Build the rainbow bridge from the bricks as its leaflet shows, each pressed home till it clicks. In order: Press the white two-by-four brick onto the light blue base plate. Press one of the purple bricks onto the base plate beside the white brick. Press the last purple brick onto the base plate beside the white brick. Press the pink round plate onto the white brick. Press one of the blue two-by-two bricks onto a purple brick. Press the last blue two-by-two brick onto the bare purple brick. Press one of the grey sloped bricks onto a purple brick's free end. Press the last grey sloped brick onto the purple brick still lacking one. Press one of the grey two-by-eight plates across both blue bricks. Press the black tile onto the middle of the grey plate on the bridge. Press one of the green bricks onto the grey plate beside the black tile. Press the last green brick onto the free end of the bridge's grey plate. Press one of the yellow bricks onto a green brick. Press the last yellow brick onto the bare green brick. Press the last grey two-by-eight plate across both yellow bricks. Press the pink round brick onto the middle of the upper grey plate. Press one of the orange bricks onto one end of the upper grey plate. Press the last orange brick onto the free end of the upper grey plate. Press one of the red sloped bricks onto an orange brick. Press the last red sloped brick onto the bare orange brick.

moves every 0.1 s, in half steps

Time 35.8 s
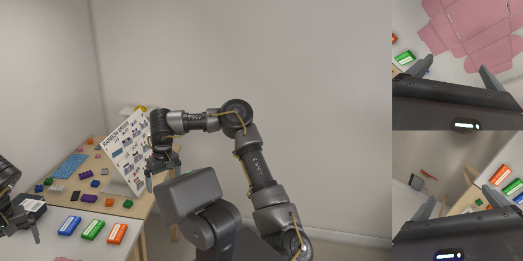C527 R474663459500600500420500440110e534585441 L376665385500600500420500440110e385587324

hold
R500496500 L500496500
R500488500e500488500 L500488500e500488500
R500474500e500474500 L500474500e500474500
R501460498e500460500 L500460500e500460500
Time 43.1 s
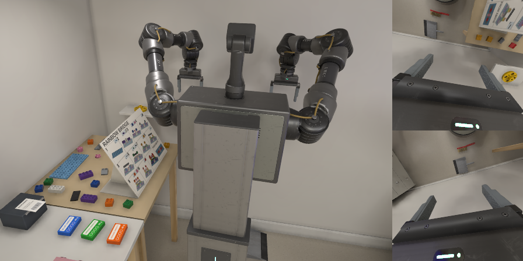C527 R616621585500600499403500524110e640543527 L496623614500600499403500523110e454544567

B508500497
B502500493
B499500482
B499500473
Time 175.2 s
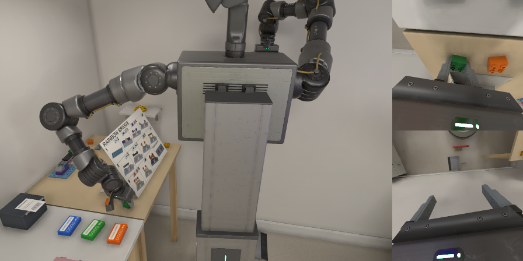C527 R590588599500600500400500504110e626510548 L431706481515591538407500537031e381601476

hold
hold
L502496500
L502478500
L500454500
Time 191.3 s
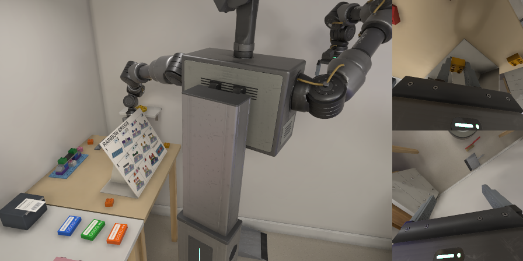C527 R654588549500600500417500556110e657510487 L414690598508591460598500519031e426588579

L404486457500568500500
L405486459498566501500
L406488460500566500500
L405486461500566500500
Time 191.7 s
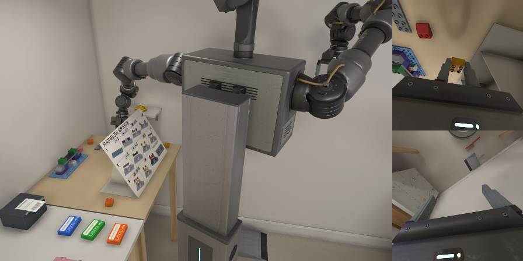C527 R654588549500600500417500556110e657510487 L395687589489591461596500473031e420582575

L405486461500566500500
L405486461500566500500
L406486463500566500500
L406484463501566502500
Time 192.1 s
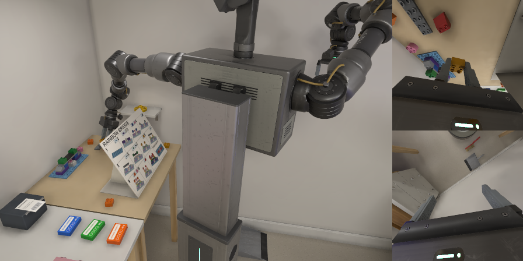C527 R654588549500600500417500556110e657510487 L376685582473591469575500433031e413573568

L409486463501566502500
L409486463500566500500
L410486465500564500500
L410488465502564499500
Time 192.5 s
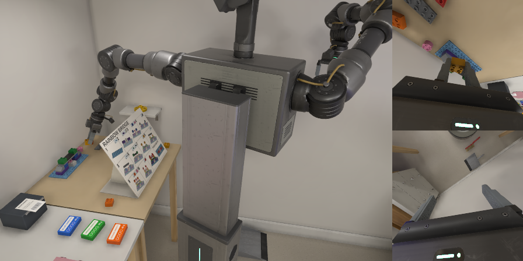C527 R654588549500600500417500556110e657510487 L357682575462591484538500407031e409566563

L411492466502564499500
L422498470500558500500
L434506476500550500500
L455512485502540499500
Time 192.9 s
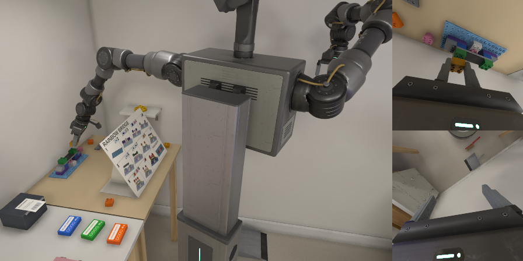C527 R654588549500600500417500556110e657510487 L341682568459591500499499400031e408568562

L474518490502528499500
L489514496503516500500
L496506498501506502500
hold
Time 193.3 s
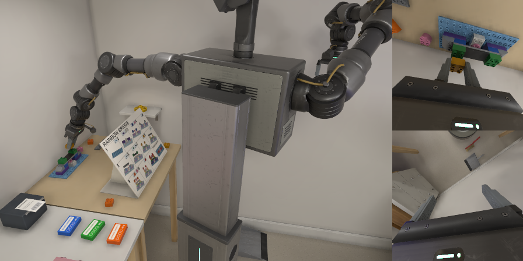C527 R654588549500600500417500556110e657510487 L338684567459591506486500401031e409574562

hold
L510502502497496497500
L518504503498494494500
L515508503
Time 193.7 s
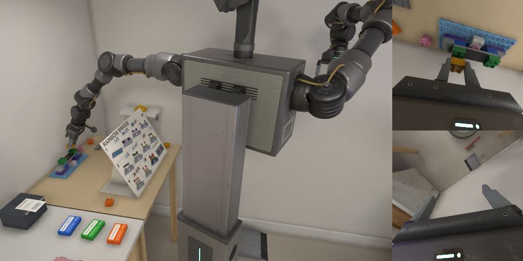C527 R654588549500600500417500556110e657510487 L339685568461592504488499401031e409573562

L507512499
L502514499
L497510500
L497506500
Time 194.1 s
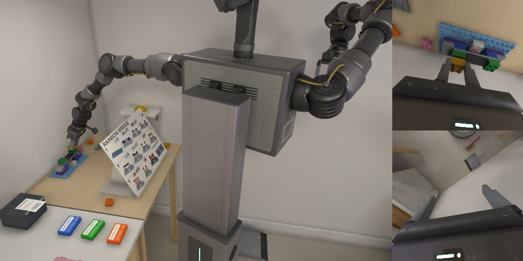C527 R654588549500600500417500556110e657510487 L340687568461592504488499401031e409575562

L500504497
L503502497
L504500499
L504500502
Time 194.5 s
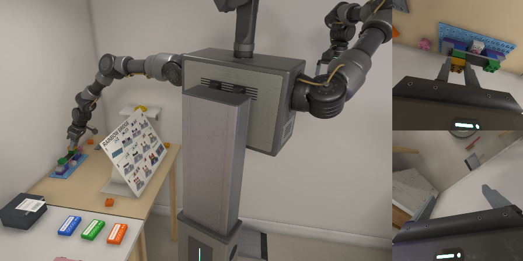C527 R654588549500600500417500556110e657510487 L340687567461592504488499401031e409576562

L499500506
L497500503
L496500498
L497500497
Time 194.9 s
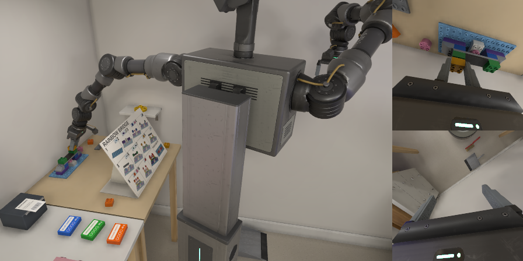C527 R654588549500600500417500556110e657510487 L340687568462592504488499401031e409576562

L500502497
L502508499
L502516499499500498500
L502520499499500496500
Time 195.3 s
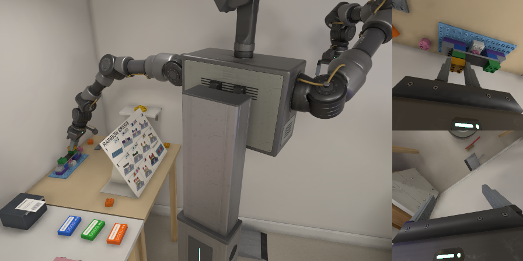C527 R654588549500600500417500556110e657510487 L340688568461592504488500401031e409577562

L500524500
L500522500
hold
L502514499499500498500
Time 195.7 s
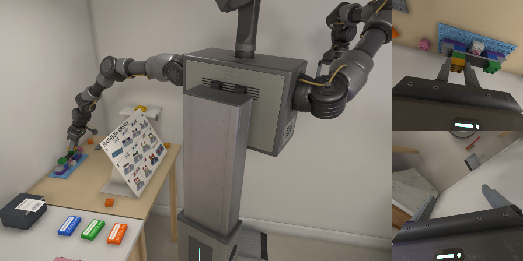C527 R655588549500600500417500556110e657510487 L340688568462592504488499401031e409579562

L503506500
L503504500500500500500
L503502500
hold
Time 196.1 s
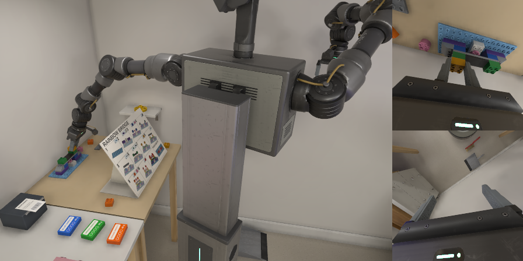C527 R654588549500600500417500556110e657510487 L340688568462592504488499401031e409577562

hold
L502502499
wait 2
L500502500500500500514
hold
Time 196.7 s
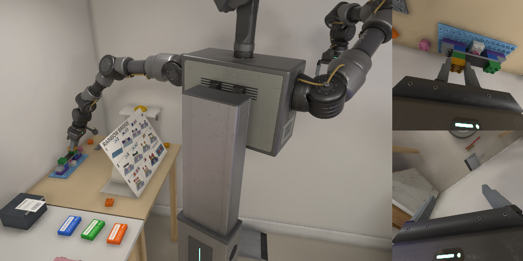C527 R654588549500600500417500556110e657510487 L340688568461592504488499401031e409577562

hold
L500500500
L500488500
L502466499
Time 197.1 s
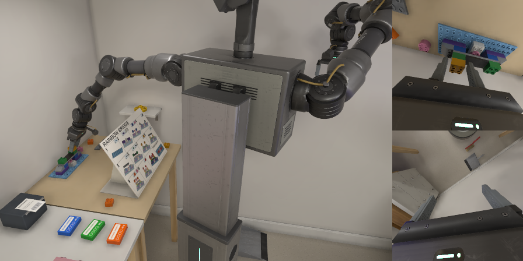C527 R654588549500600500417500556110e657510487 L340688568462592504488499401045e409576562

L503440500
L509418505
L516402513
L529390523
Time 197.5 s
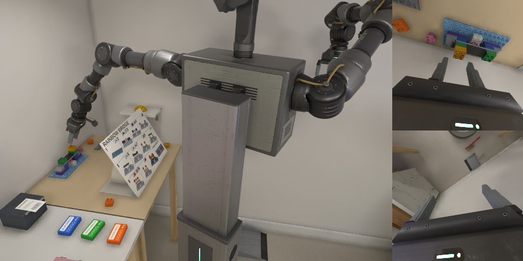C527 R654588549500600500417500556110e657510487 L341673569461592504488500401045e407559560

L538388528
L542386533
L543388534
L543388535
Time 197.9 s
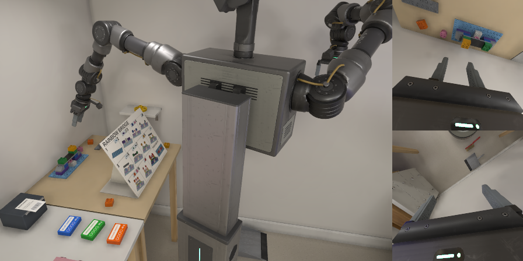C527 R654588549500600500417500556110e657510487 L349651575461592504488499401045e410536556

L546388535
L546388535
L542396533
L537408530
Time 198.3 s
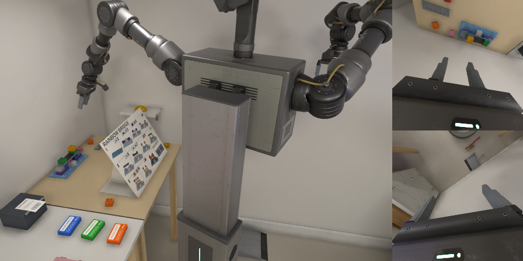C527 R654588549500600500417500556110e657510487 L358630582461592504488499401045e419517555

L529426523
L522444518
L513464510
hold
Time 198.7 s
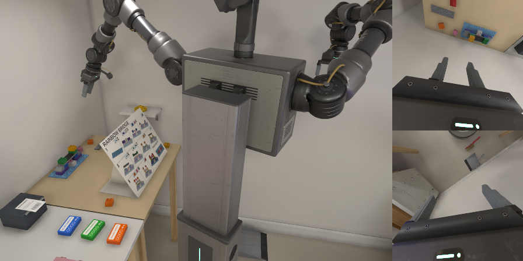C527 R654588549500600500417500556110e657510487 L363617585461592504488499401045e425508554

L501498502
hold
hold
hold
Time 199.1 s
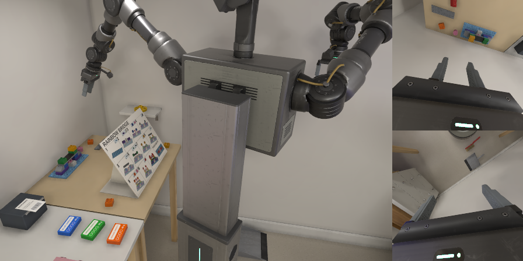C527 R654588549500600500417500556110e657510487 L363617586462592504488499401045e426508554

R502506499 L500504500
R502514499e500516500 L500514500e500516500
R500526500e500528500 L500526500e500528500
R500538500e497538500 L500538500e500540500
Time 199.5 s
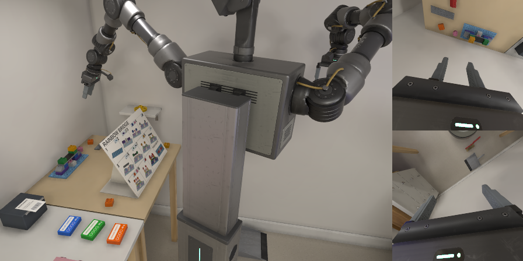C527 R654591549500600500417500556110e658513487 L363621586462592504488499401045e426511554

R498546501e500544500 L500546500e498546501
R500556500e504552502 L500556500e497554503
R500556500e504552502 L502556499e497552503
R502548499e503548500 L502548499e498548501
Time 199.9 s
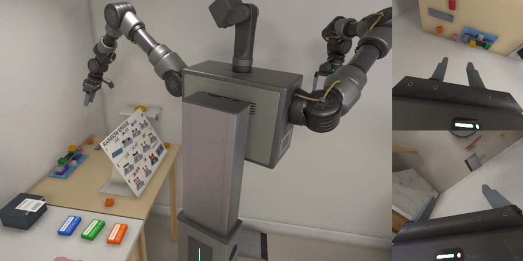C527 R654602549500600500417500556110e658522487 L363632586462592504488499401045e425521554

R502544499e500544500 L500544500e500544500
R500544500e500546500 L499544498e500546500
R499546498e500546500 L499546498e500546500
R500544500e500544500 L500544500e500544500
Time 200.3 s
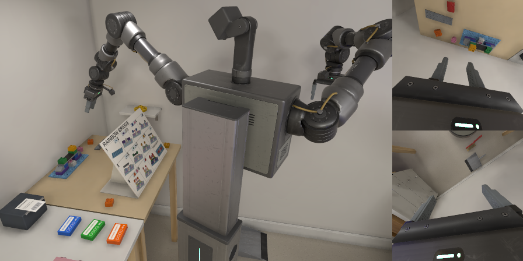C527 R654611549500600500417500556110e658531487 L363641586462592504488499401045e425530554

R500542500e499542498 L500542500e500542500
R500544500e500544500 L500542500e500544500
R500544500e500544500 L502542499e502544499
R502544499e500546500 L502544499e500544500
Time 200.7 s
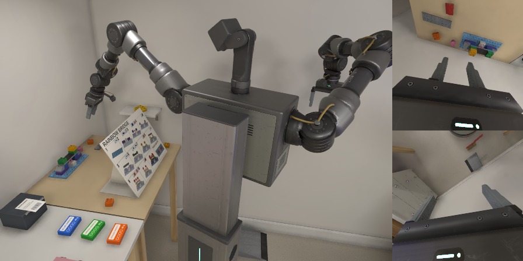C527 R654620549500600500417500556110e658540487 L363649586462592504488499401045e425539554

R500544500e500544500 L500544500e500544500
R500542500e500544500 L500542500e500544500
R500542500e499542498 L500540500e502542499
R500542500e499544498 L500542500e500544500
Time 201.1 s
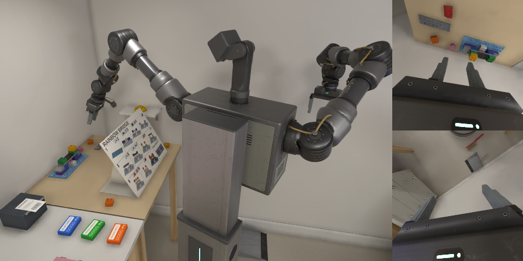C527 R654628549500600500417500556110e658549487 L363658586461592504488499401045e425547554

R500546497e500546500 L500546500e500546500
R500544500e500546500 L500544500e500546500
R500546500e500546500 L500546500e500546500
R500542500e499544498 L502542499e502544499
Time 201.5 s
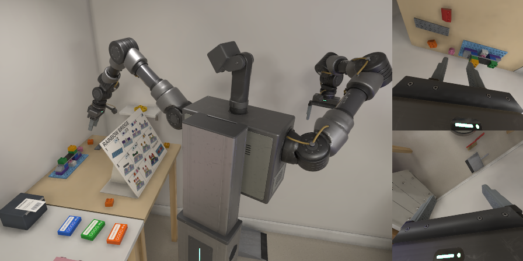C527 R654637549500600500417500556110e658558487 L363667586462592504488499401045e425556554

R502536499e496540498 L502536499e503540497
R502524499e496528498 L500522500e505528496
L500510500
hold
